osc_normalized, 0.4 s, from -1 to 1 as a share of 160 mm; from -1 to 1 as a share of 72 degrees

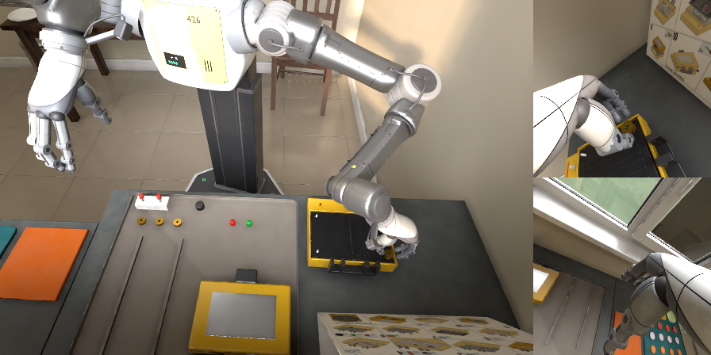R 561 38 443, 0 0 -100, 100 0 0, 104, tips 9 -10 133, 25 112 135, 7 113 135, -11 113 131. L 398 657 75, 1 0 -100, 29 -96 1, 27, tips 15 -29 134, 26 -73 136, 6 -72 135, -11 -43 71. Base. Camera 857 467 836, -61 -20 -77, -30 95 0

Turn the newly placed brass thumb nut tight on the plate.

[-0.003, 0.000, 0.001, 0.000, 0.000, 0.000, -1.00, 0.000, 0.000, 0.000, 0.000, 0.000, 0.000, 0.000, 0.000, 0.000, 0.000, 0.000, 0.000, 0.001, -0.007, -0.032, 0.002, 0.001, 0.077, 0.64, 0.000, 0.005, 0.002, 0.000, 0.049, 0.000, 0.000, 0.052, 0.006, 0.000, 0.000, 0.000, 0.000, 0.000, 0.000]
